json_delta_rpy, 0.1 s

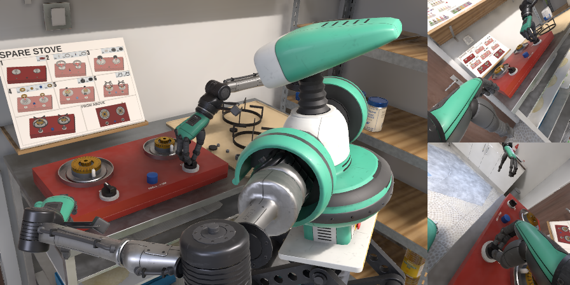R 433 -82 98, 2 1 -100, 37 93 1, 7, tips 15 35 124, 23 57 125, 6 56 125, -10 43 56, -22 42 51. L 479 382 120, 23 -32 -92, -52 76 -39, 90, tips 15 6 125, 21 -99 126, 4 -99 125, -12 -100 122, -28 -99 104. Base. Camera -115 938 729, 38 -81 -44, -89 -44 5

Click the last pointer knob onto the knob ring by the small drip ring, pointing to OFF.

{"right": {"position": {"x": 0.2, "y": -0.1, "z": -1.2}, "grip": 0.00, "thumb": {"thumb_x": -1.4, "thumb_y": -5.0, "thumb_z": 1.9}, "index": {"index_x": 0.6, "index_y": 2.5, "index_z": 0.7}, "middle": {"middle_x": 0.4, "middle_y": 1.9, "middle_z": 0.8}}}
